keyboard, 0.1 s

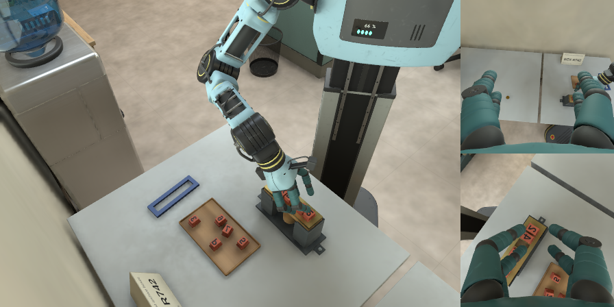R 125 702 460, 49 86 -17, -30 -2 -95, 32, tips 19 -24 131, 19 24 131, -19 25 131, -19 -24 131. L 384 328 328, -59 61 -53, -68 -1 74, 112, tips 19 66 131, 19 -66 131, -19 -66 131, -19 66 131. Base. Camera 882, -4 75 66, 100 6 0

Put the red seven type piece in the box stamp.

R> a10 f1 w3 q9 j2 x1
